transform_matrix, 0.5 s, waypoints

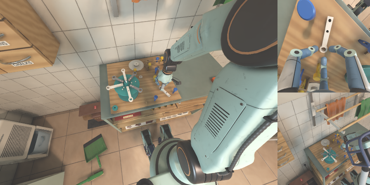R 373 -55 46, 1 0 -100, -9 100 0, 34, tips 0 -26 147, 21 12 146, -21 13 146. Base. Camera 54 194 596, 48 -12 -87, -25 -97 0
matrix: -0.996 -0.086 0.010 0.373 -0.086 0.996 0.003 -0.055 -0.011 0.002 -1.000 0.046; gripper: 0.034; thumb: 0.000 -0.026 0.147; index: 0.021 0.012 0.146; middle: -0.021 0.013 0.146
base: 0.000 0.000 0.000

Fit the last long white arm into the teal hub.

matrix: -0.996 -0.086 0.006 0.371 -0.086 0.996 -0.003 -0.056 -0.005 -0.004 -1.000 0.026; thumb: 0.000 -0.025 0.147
